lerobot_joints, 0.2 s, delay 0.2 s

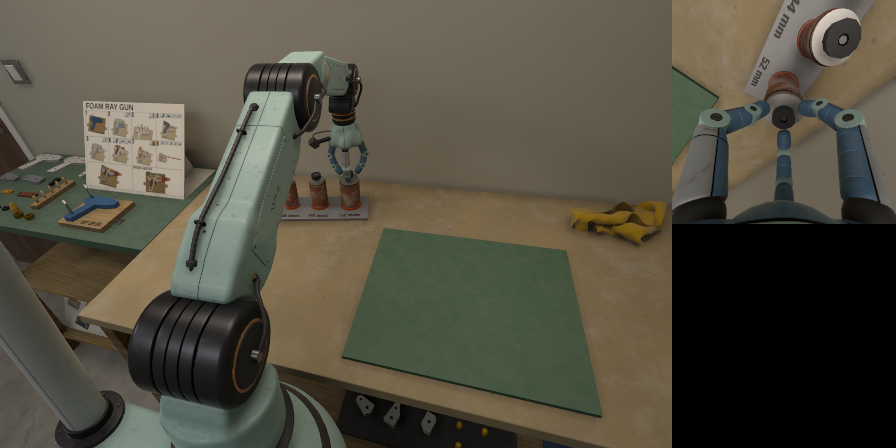R joints -3 53 51 0 69 -10, 661 36 123, 0 0 -100, 97 23 0, 38, tips 0 -27 146, 23 14 147, -24 14 147. Torso joints 300. Base. Camera -204 -253 664, 73 29 -62, 30 -95 -9
{"j1.pos": -3.1, "j2.pos": 52.7, "j3.pos": 51.5, "j4.pos": -0.3, "j5.pos": 69.4, "j6.pos": -10.3, "grip.pos": 27, "thumb_x.pos": 0.0, "thumb_y.pos": -26.9, "thumb_z.pos": 146.2, "index_x.pos": 23.4, "index_y.pos": 13.6, "index_z.pos": 146.5, "middle_x.pos": -23.9, "middle_y.pos": 13.8, "middle_z.pos": 146.7, "t1.pos": 300.0, "forward.pos": 0.0, "left.pos": 0.0, "turn_left.pos": 0.0}

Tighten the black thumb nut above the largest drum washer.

{"j1.pos": -3.2, "j2.pos": 52.5, "j3.pos": 51.9, "j4.pos": -0.6, "j5.pos": 69.0, "j6.pos": -61.1, "grip.pos": 27, "thumb_x.pos": 0.0, "thumb_y.pos": -27.0, "thumb_z.pos": 146.2, "index_x.pos": 23.5, "index_y.pos": 13.7, "index_z.pos": 146.6, "middle_x.pos": -24.5, "middle_y.pos": 14.4, "middle_z.pos": 146.7, "t1.pos": 300.0, "forward.pos": 0.1, "left.pos": 0.1, "turn_left.pos": 0.0}
